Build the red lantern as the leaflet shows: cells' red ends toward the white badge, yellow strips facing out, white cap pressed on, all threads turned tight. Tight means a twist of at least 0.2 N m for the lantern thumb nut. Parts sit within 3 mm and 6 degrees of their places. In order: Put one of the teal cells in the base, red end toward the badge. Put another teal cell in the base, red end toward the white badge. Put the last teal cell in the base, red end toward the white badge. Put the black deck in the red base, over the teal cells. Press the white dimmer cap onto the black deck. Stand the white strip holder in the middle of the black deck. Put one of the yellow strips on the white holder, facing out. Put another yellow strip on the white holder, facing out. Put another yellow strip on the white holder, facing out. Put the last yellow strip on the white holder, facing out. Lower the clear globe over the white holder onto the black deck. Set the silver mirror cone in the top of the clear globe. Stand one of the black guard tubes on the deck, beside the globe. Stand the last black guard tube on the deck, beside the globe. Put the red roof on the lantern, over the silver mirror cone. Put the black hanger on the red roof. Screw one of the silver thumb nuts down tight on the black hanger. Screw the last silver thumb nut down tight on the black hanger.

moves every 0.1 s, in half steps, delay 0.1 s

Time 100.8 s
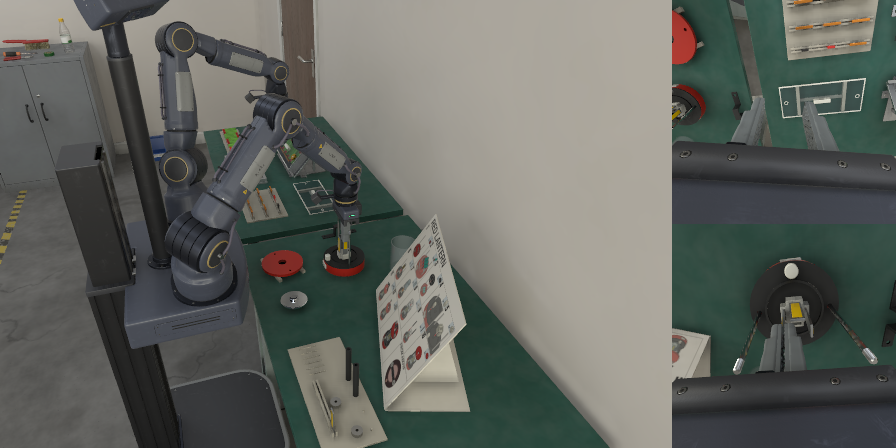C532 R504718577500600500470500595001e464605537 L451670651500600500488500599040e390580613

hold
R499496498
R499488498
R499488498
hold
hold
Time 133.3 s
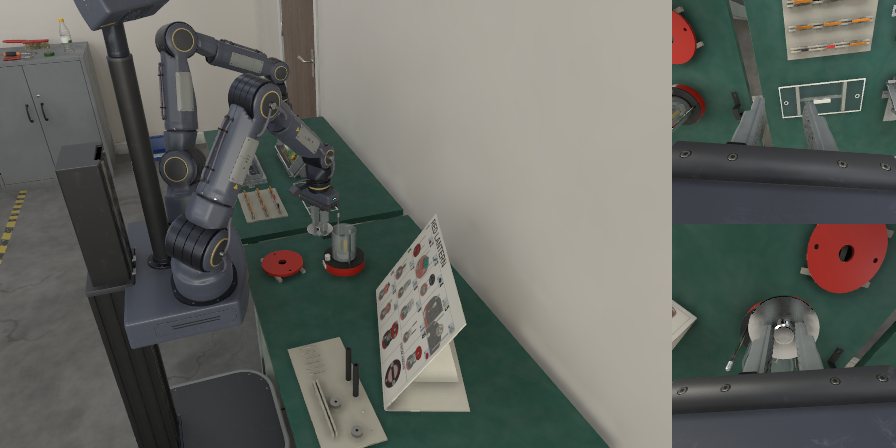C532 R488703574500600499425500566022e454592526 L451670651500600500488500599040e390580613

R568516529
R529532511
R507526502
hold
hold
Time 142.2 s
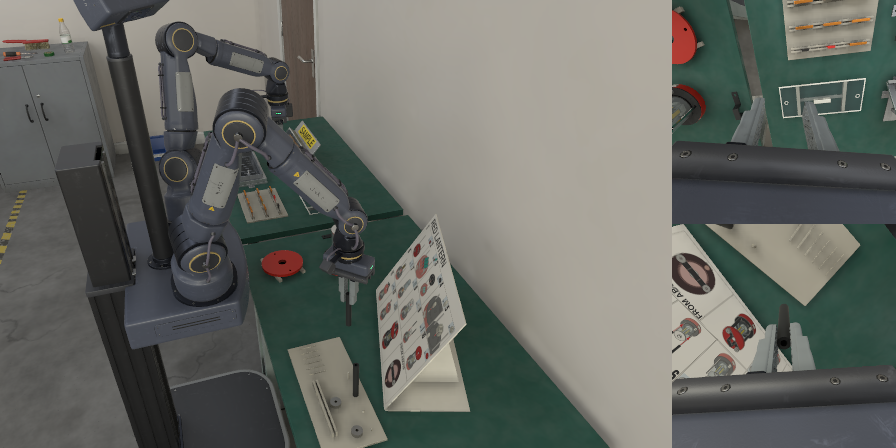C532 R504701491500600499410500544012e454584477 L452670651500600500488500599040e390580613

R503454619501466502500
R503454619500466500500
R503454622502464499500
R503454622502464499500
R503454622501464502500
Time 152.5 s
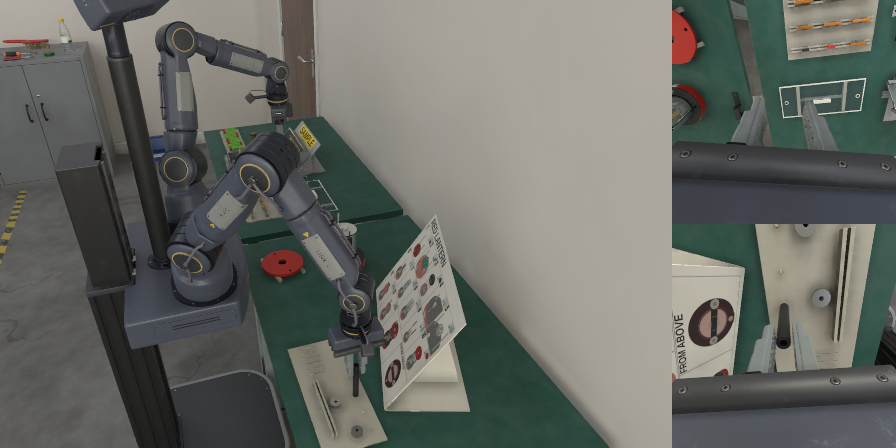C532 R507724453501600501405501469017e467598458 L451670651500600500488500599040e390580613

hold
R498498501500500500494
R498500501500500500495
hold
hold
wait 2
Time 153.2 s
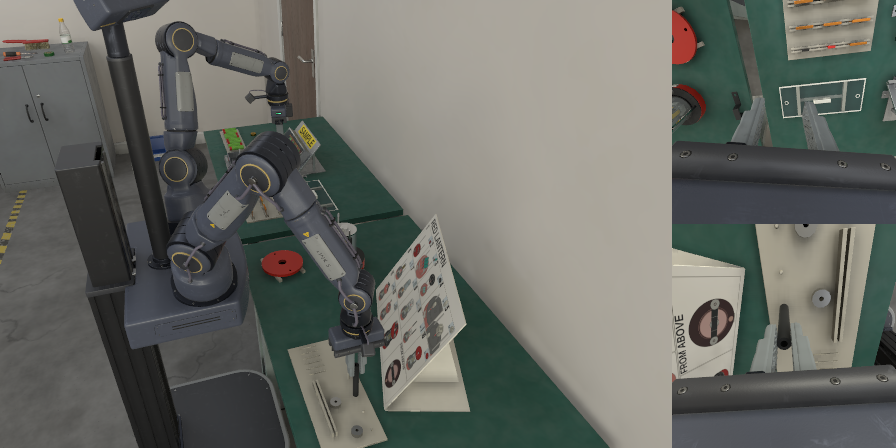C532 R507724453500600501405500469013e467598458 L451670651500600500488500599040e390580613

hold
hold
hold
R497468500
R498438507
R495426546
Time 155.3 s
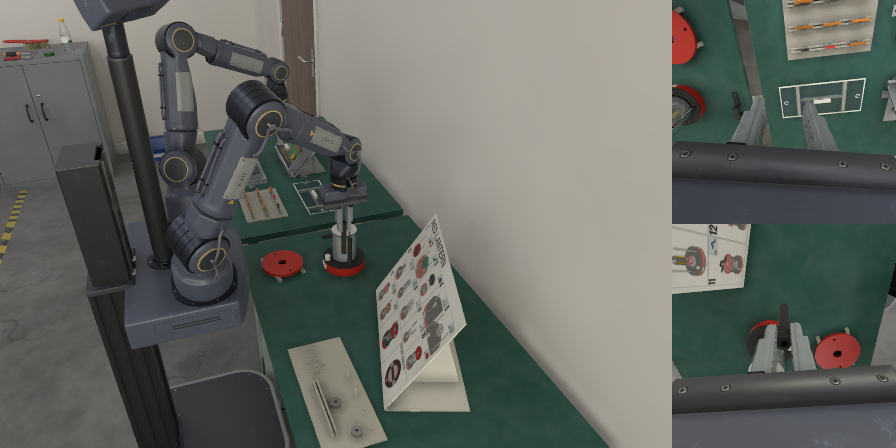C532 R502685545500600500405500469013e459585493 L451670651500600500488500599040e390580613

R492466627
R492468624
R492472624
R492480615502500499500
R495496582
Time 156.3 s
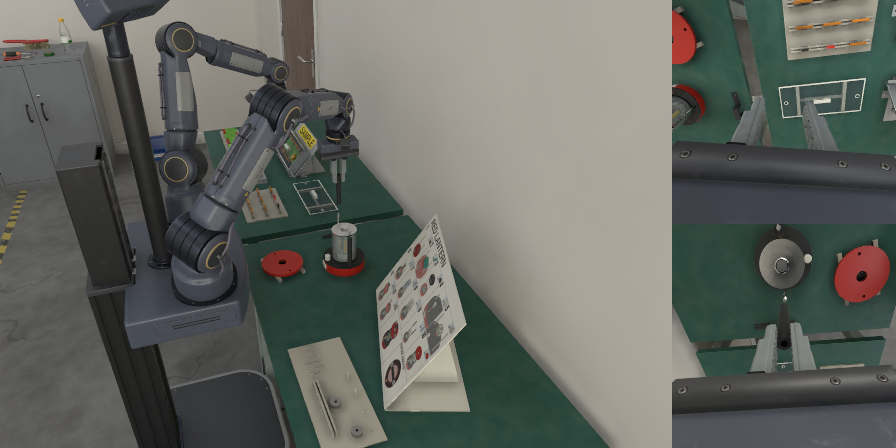C532 R499677593501600501405501469013e464597525 L451670651500600500488500599040e390580613

hold
hold
hold
R500498493
hold
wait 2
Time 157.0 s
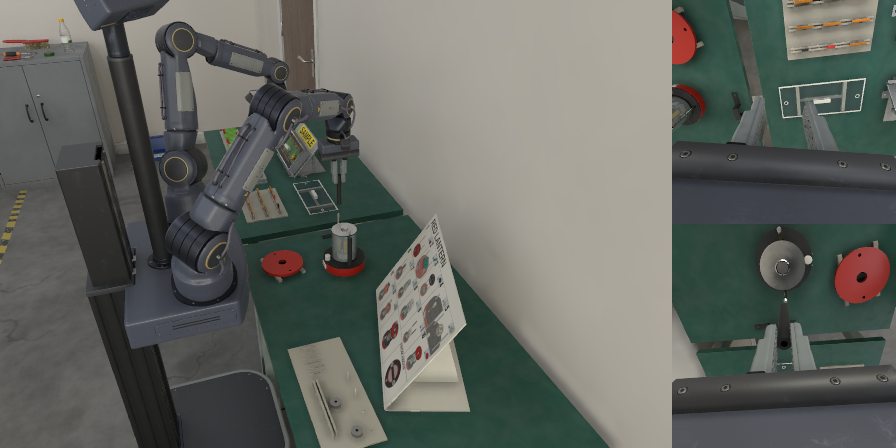C532 R499677592501600501405501469013e464597524 L451670651500600500488500599040e390580613

R497516500
R496532498501498502500
R496534498
R496526498
R499516498
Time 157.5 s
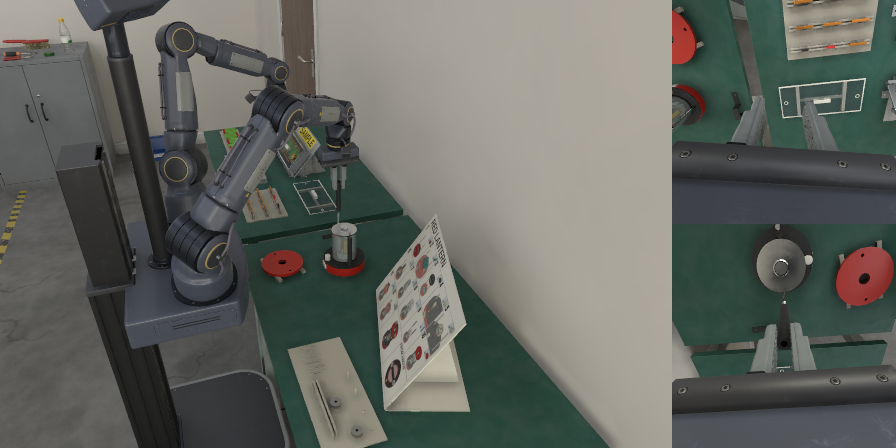C532 R499683593500600501405500468013e465598525 L451670651500600500488500599040e390580613

R499512498
R498510497
R498508497
hold
hold
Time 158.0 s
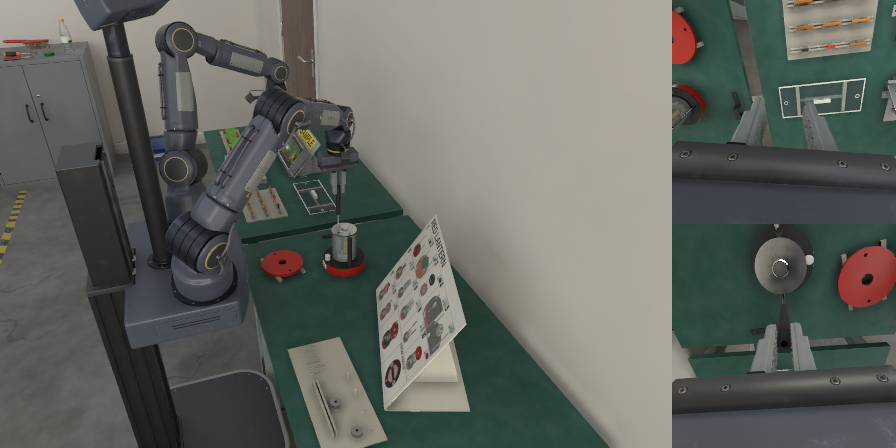C532 R499686593500600501405500468013e466599526 L451670651500600500488500599040e390580613

hold
R499528498e501508512
R499556498
R499560498
R499548496
R499526496
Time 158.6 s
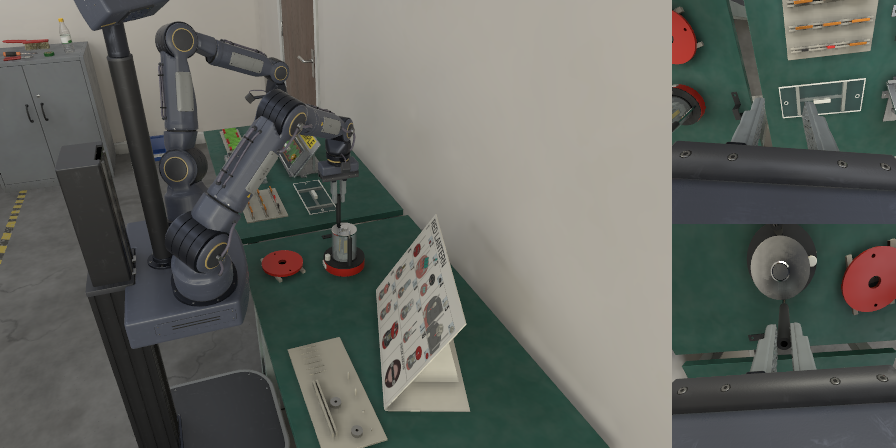C532 R499696593500600501405500468013e468603529 L451670651500600500488500599040e390580613

hold
hold
hold
R499520498
R499546498
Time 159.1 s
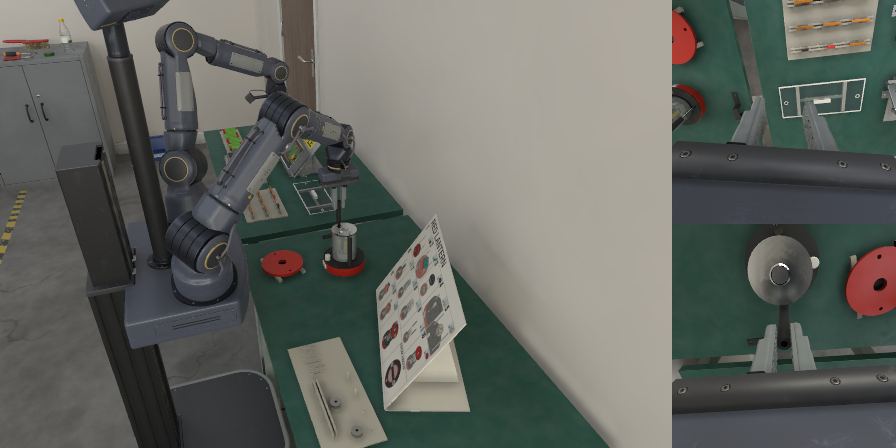C532 R499699593500600501405500468013e468603530 L451670651500600500488500599040e390580613

R498568497
R498572497
R500558497
R500538497
R499514498
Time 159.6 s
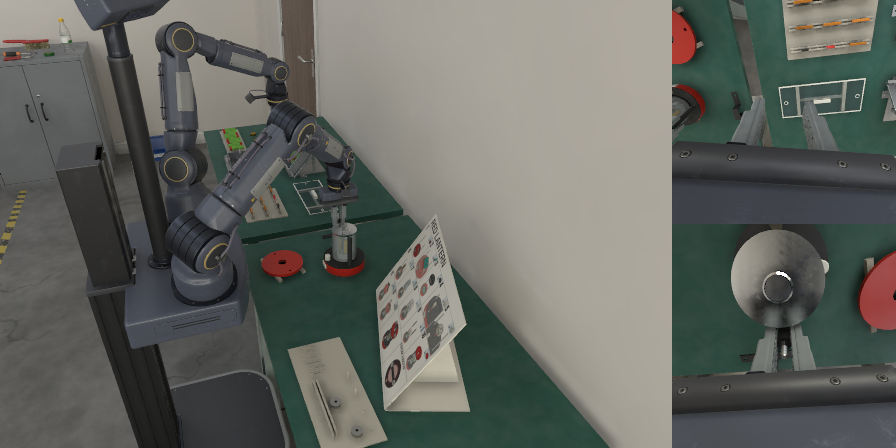C532 R499716593500600501405500468013e472611535 L451670651500600500488500599040e390580613

hold
hold
R498500497500500500510
hold
hold
hold
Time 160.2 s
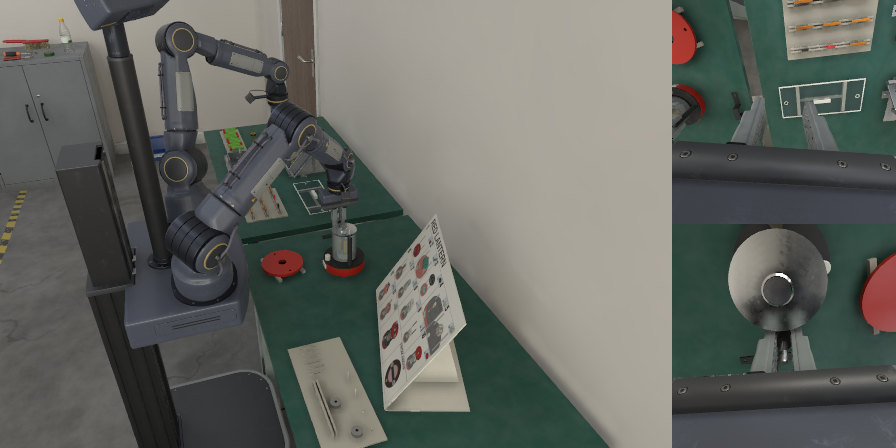C532 R499717593500600501405500468014e472611535 L451670651500600500488500599040e390580613

hold
hold
R499482498
R499456498
R490424497500498500540
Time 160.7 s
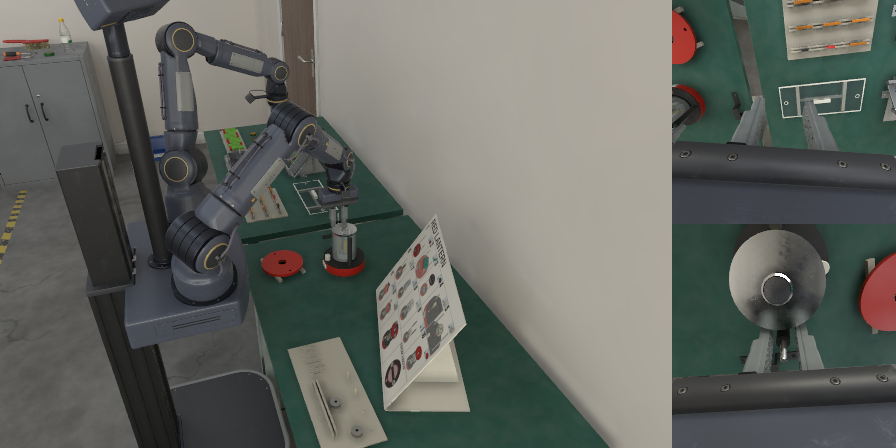C532 R499714593500600501405500468023e471610535 L451670651500600500488500599040e390580613

R477402493500496500540
R448414485500490500540
R413456476500484500540
R390504471500478500535
R390538471499478498500
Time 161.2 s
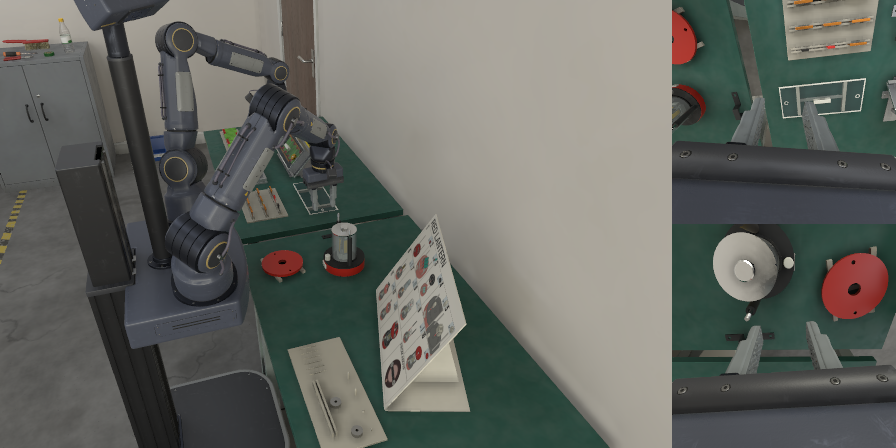C532 R482698588500600501409501458060e462596526 L451670651500600500488500599040e390580613

R402566474497482500500
R420592478498486501500
R445606484501490502500
R467610490501492502500
R482596493500496500500
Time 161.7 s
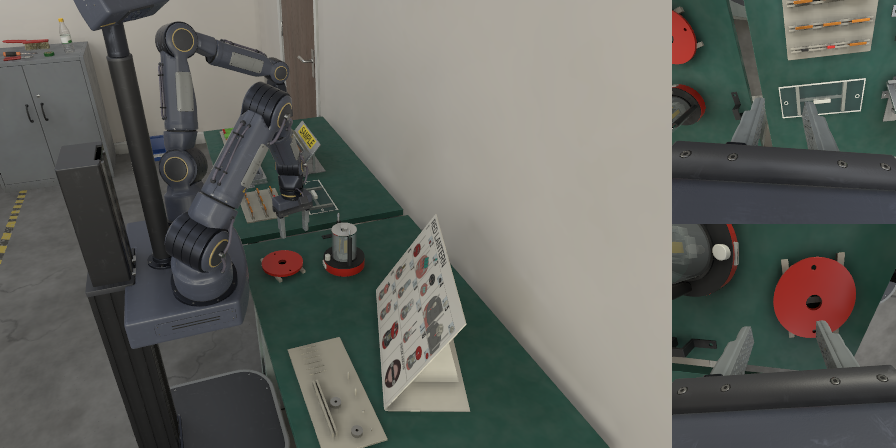C532 R463723584500600500415500447066e459601536 L451670651500600500488500599040e390580613

R492568496
R496540498
hold
R499502498
hold
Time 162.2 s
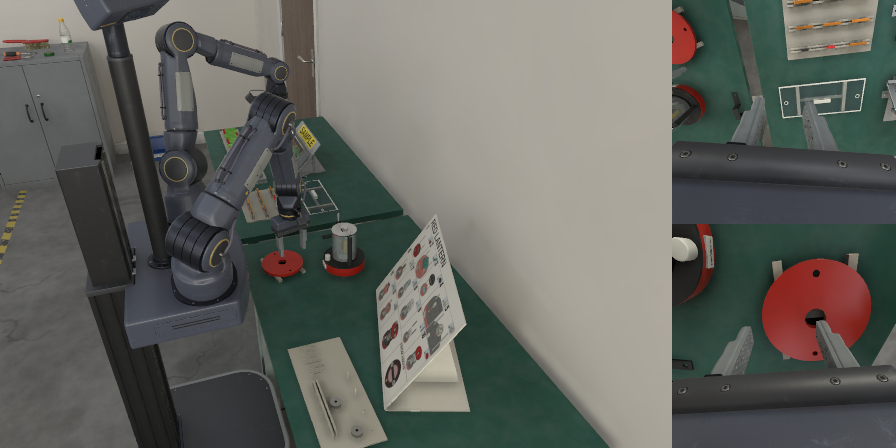C532 R462733584500600500416500446066e460607543 L451670651500600500488500599040e390580613

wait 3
R499498498
hold
hold
R500518497
R500536497
R500536497
R500524497
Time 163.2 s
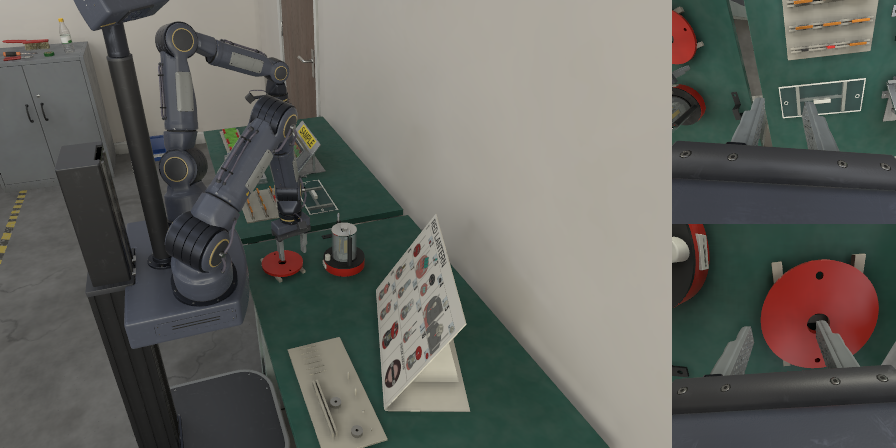C532 R462738584500600500416500446066e460610545 L451670651500600500488500599040e390580613

R499512496500500500500
hold
hold
R499498498500500500492
hold
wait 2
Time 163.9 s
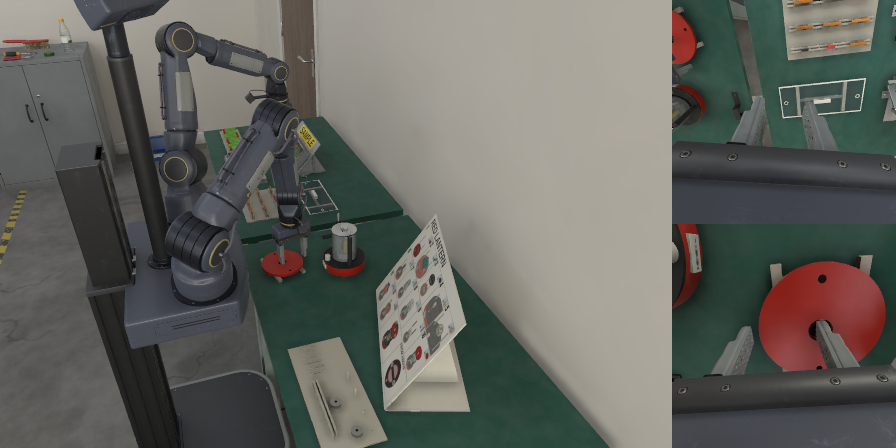C532 R462740583500600500416500446066e461612546 L451670651500600500488500599040e390580613

R499498498500500500492
hold
R499498498500500500492
hold
hold
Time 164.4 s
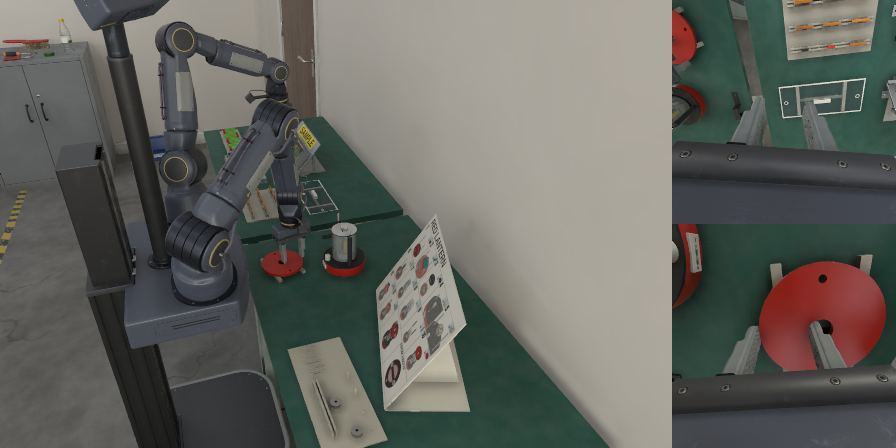C532 R462740583500600500416500446050e461612546 L451670651500600500488500599040e390580613

hold
R500474497e494482489
R505446496e494464472
R520420493500504500500e499450450
R536408488500508500500
R555404483500512500500
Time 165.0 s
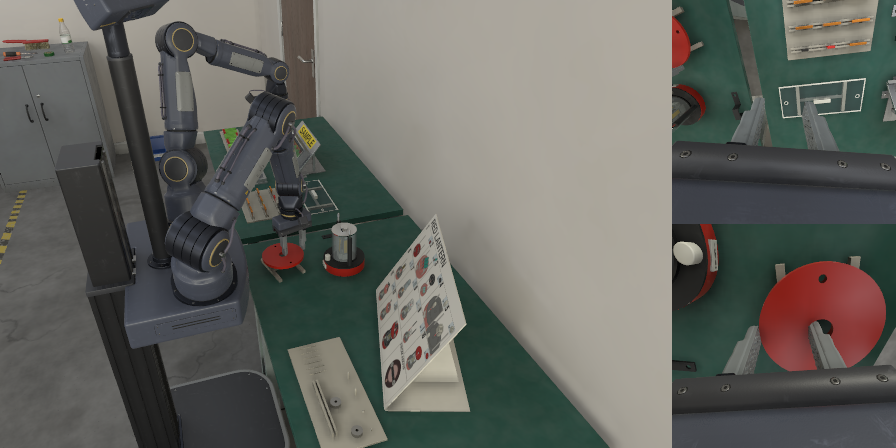C532 R465730583500600500415500447050e460606541 L451670651500600500488500599040e390580613

R569408482500516500500
R577414479498518501500
R577420479498518501500
R577426479500516500500
R570438479500514500500
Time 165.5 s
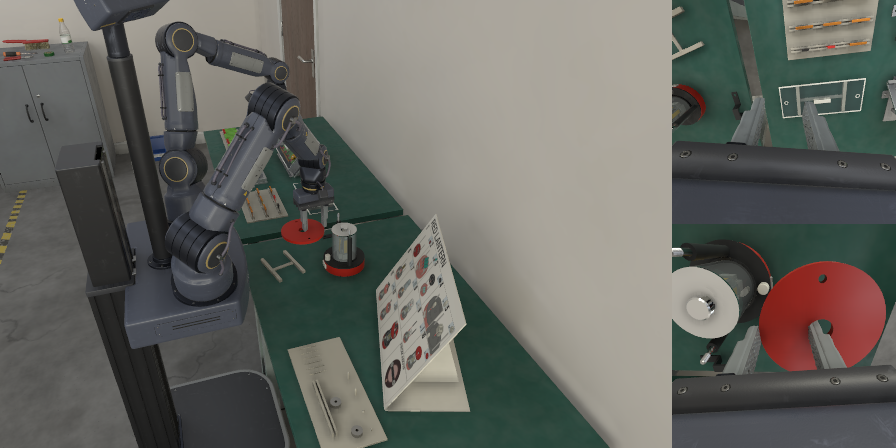C532 R483706579499600500408499460050e464596523 L451670651500600500488500599040e390580613

R552466483500512500500
R531494488500508500500
R514506495
hold
hold
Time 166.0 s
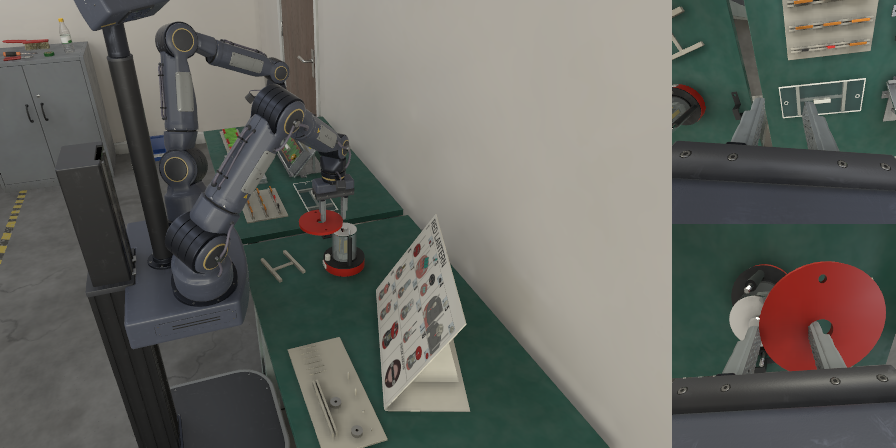C532 R495699576499600500405499468050e466595518 L451670651500600500488500599040e390580613

hold
hold
R526498510
R553498523502502499500
R566498530
R563498530
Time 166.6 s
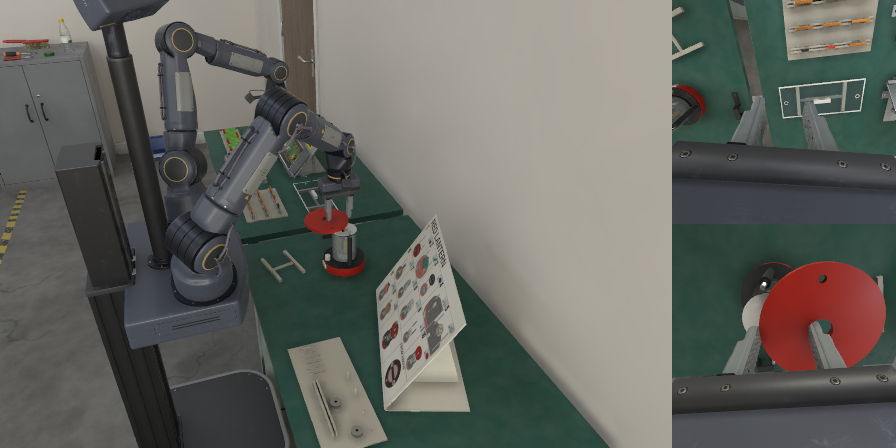C532 R501699578499600500405499468050e469598520 L451670651500600500488500599040e390580613

R547500522
R529504511
R512506503
R503508498
R500510497
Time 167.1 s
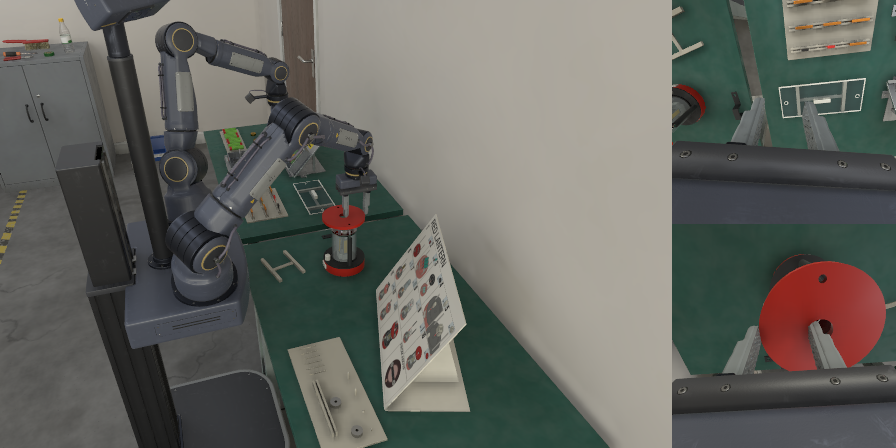C532 R511700584500600500405500469050e474605525 L451670651500600500488500599040e390580613

R499510498
R499510498
R498508497
R498506497
hold
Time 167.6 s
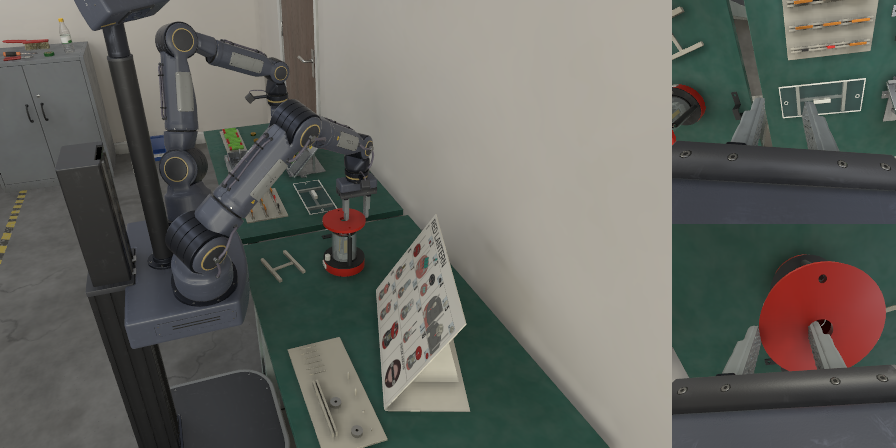C532 R512703584500600500405500469050e475607526 L451670651500600500488500599040e390580613

hold
hold
R499504498
R498512497
R499516496
R500514497
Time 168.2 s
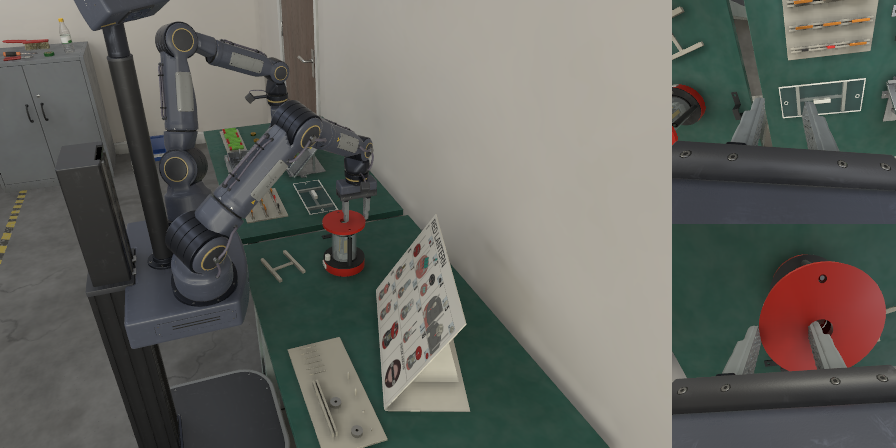C532 R512705584500600500405500469050e475607526 L451670651500600500488500599040e390580613

R499508498
hold
hold
hold
R499502498
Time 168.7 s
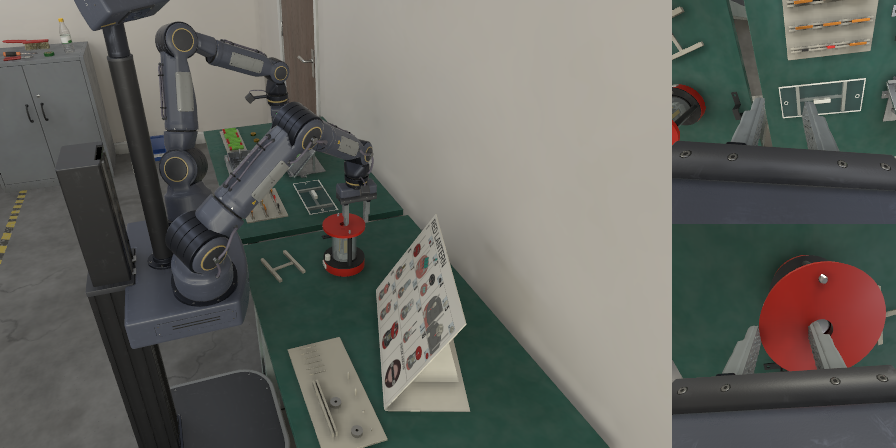C532 R512707584500600500405500469050e476608527 L451670651500600500488500599040e390580613

R500506497
hold
hold
hold
R498500497500500500516
hold
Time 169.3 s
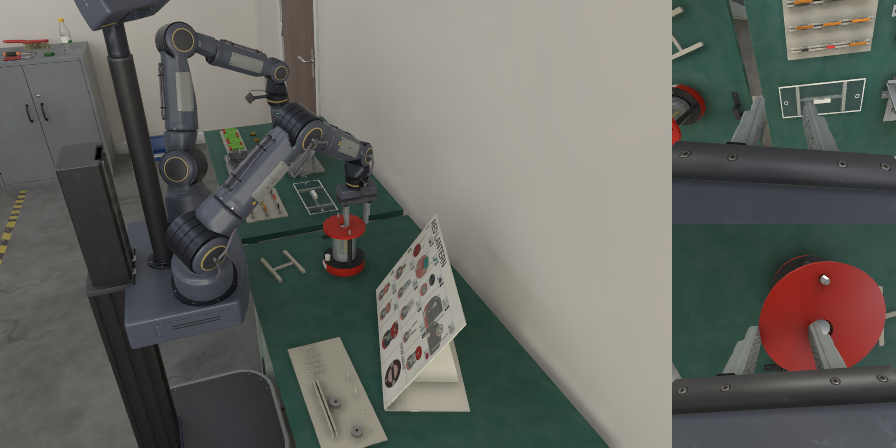C532 R512708584500600500405500469050e476609527 L451670651500600500488500599040e390580613

hold
hold
R499498498
hold
R497484492500502500500 L508510491500498500487
R497460482500506500500 L527528482500496500500
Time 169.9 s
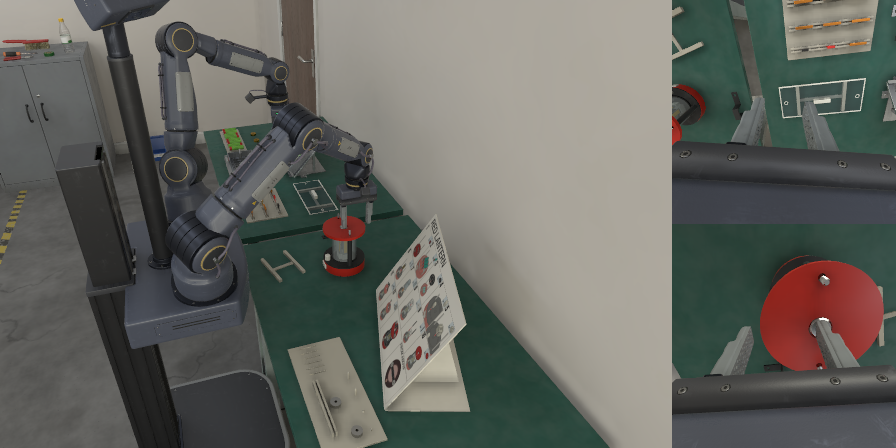C532 R512708584500600500405500469066e476608526 L452670651500600500488500599040e391580613

R496442455500518500492 L547552469500494500500
R494440416500532500500 L564572458500490500500e596508484
R492444388500542500500 L575584453500488500500
R491450373500548500500 L579590449502488499500
R489456375498550501500 L579588452502488499500
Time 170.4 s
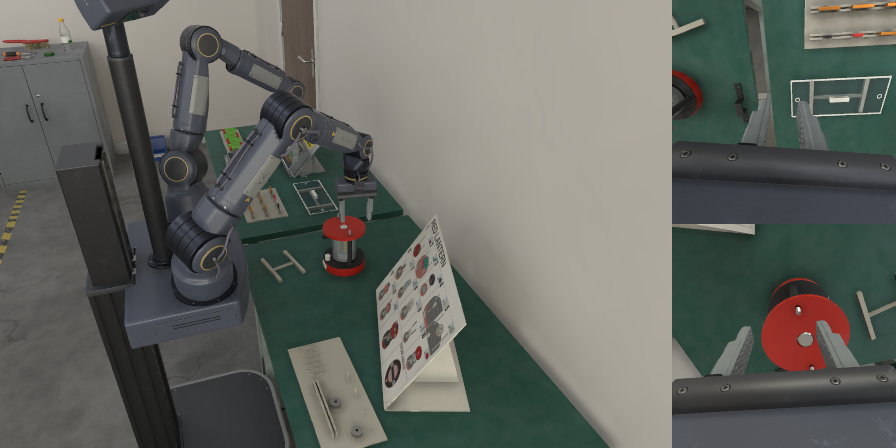C532 R511695568500600500401500490065e470596514 L465685644500600499481501598027e410582610

R488458376498550501492 L579588452500488497500
R488460373498550501500 L579588452499488498500
R488460370500552500492 L581590451499488498500
R490460372500552500500 L576590454502490499500
R491460373498550501500 L570588459502490499500
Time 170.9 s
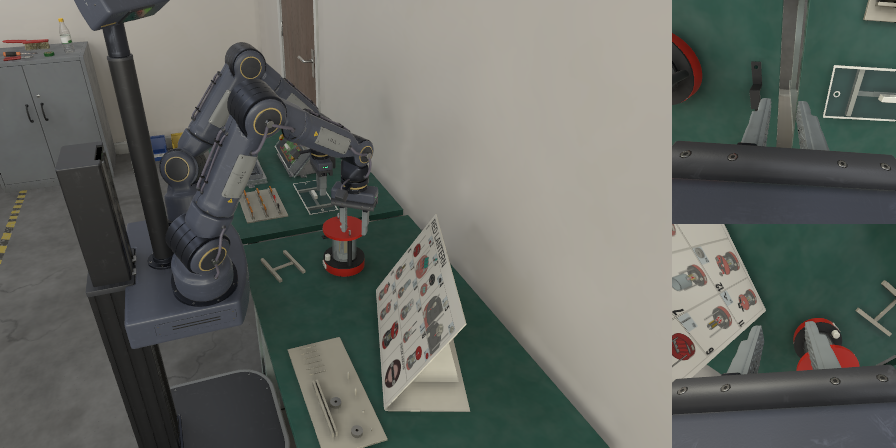C532 R509684534501600501407500536042e457584491 L487710631499600499471500596027e438595606

R490458372498550501500 L556578467500492497500
R488460373498550501500 L533558480
R488460376498548501500 L513534490499498498500
R490462382498546501497 L503512498
R492468400497540500500
